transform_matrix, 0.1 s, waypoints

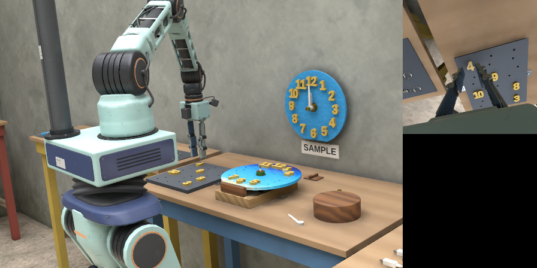R 510 351 64, -1 0 -100, 4 -100 0, 34. Base. Camera -623 -1126 535, 60 77 -21, 77 -63 -8
matrix: 0.999 0.044 -0.008 0.510 0.043 -0.999 -0.005 0.351 -0.008 0.005 -1.000 0.064; gripper: 0.034
base: 0.000 0.000 0.000

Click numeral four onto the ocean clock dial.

matrix: 0.999 0.040 -0.009 0.510 0.040 -0.999 -0.002 0.350 -0.010 0.002 -1.000 0.062
